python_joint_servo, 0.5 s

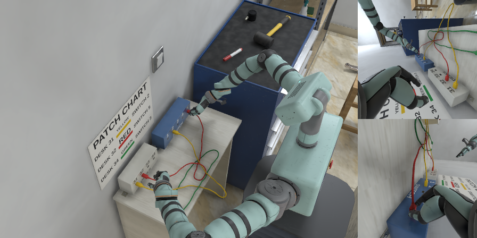R joints 82 58 -125 75 -112 -33 164, 591 -276 855, 73 4 -68, -4 100 2, 2, tips 13 30 104, 14 50 105, 6 37 53. L joints 95 92 -111 122 -13 2 41, 487 248 1033, 76 -3 -65, 2 100 -3, 16, tips 13 -20 104, 13 -59 105, 5 -37 62. Torso joints 287. Camera 8 892 2310, 32 -57 -76, -88 -48 -1
right.servo_j([1.433, 1.008, -2.188, 1.305, -1.961, -0.578, 2.869])
right.gripper.move(0.002)
right.move_thumb(0.013, 0.030, 0.104)
right.move_index(0.014, 0.050, 0.105)
right.move_middle(0.006, 0.037, 0.053)
left.servo_j([1.661, 1.607, -1.938, 2.128, -0.219, 0.028, 0.721])
left.gripper.move(0.016)
left.move_thumb(0.013, -0.020, 0.104)
left.move_index(0.013, -0.059, 0.105)
left.move_middle(0.005, -0.037, 0.062)
torso.move(0.287)

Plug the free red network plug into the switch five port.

right.servo_j([1.429, 1.030, -2.173, 1.342, -1.949, -0.558, 2.823])
right.gripper.move(0.000)
right.move_thumb(0.016, 0.061, 0.087)
right.move_index(0.021, 0.017, 0.085)
right.move_middle(0.006, 0.038, 0.052)
left.servo_j([1.667, 1.616, -1.943, 2.139, -0.220, 0.024, 0.721])
left.gripper.move(0.015)
left.move_thumb(0.013, -0.019, 0.104)
left.move_index(0.012, -0.059, 0.105)
